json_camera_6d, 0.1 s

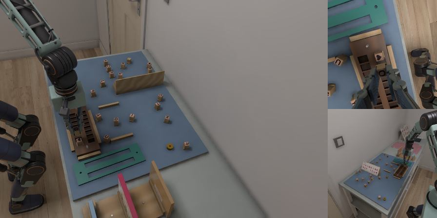R -314 64 838, -12 68 72, -90 23 -37, 17. Base. Camera 781, 11 -69 -72
{"arm": {"position": [-0.314, 0.064, 0.838], "rotation": [0.423, 0.690, -0.587, -0.898, 0.234, -0.372], "gripper": 0.017}, "base": [0.000, 0.000, 0.000]}

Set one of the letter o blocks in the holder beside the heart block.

{"arm": {"position": [-0.314, 0.070, 0.843], "rotation": [0.424, 0.690, -0.587, -0.898, 0.235, -0.372], "gripper": 0.011}, "base": [0.000, 0.000, 0.000]}
